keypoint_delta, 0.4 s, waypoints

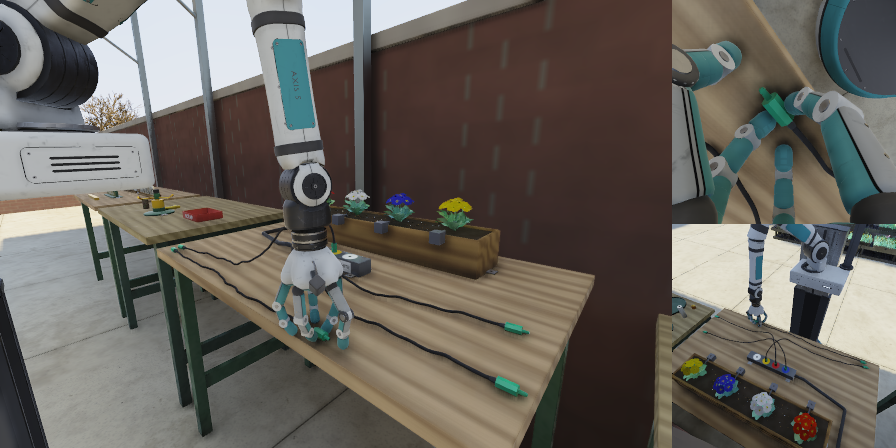R -42 302 498, 4 100 -4, -71 5 71, 84, tips 0 -62 147, 14 -4 148, 26 36 146, -26 35 146, -15 -4 148. Base. Camera 1119, -1 22 97, 100 3 0

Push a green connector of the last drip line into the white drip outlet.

R495503505500495501519503482t500508500i497501498m496495500r504496500l504501498 B500500500
